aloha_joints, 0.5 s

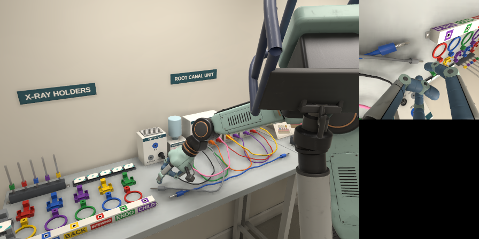R joints -30 -3 106 13 31 -34, 465 302 53, 37 46 -81, 49 64 59, 31, tips 0 28 102, 18 11 146, -19 11 146. Torso joints 20. Base. Camera -197 583 553, 83 -44 -36, -47 -88 -2
[-0.532, -0.044, 1.853, 0.230, 0.549, -0.593, 0.22, 0.000, 0.028, 0.102, 0.018, 0.011, 0.146, -0.019, 0.011, 0.146, 0.020, 0.000, 0.000, 0.000]

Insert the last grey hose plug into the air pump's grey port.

[-0.526, 0.013, 1.836, 0.188, 0.590, -0.581, 0.22, 0.000, 0.028, 0.102, 0.018, 0.010, 0.146, -0.019, 0.011, 0.146, 0.020, 0.000, 0.000, 0.000]
